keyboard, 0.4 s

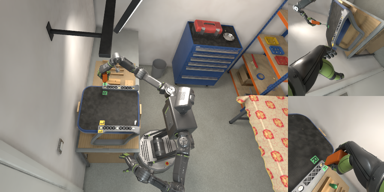R -166 1266 955, -2 100 2, -95 -1 -32, 36, tips 13 22 124, 21 71 125, 4 73 125, -12 71 122, -27 68 109. L 40 1320 264, -58 81 -9, 13 -1 -99, 73, tips 15 -3 125, 21 -91 126, 4 -91 125, -13 -91 122, -27 -92 108. Base. Camera 2486, 11 84 53, 99 -13 0

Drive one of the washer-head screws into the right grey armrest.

R> r1 x15 thumb 1 0 0 L> x1
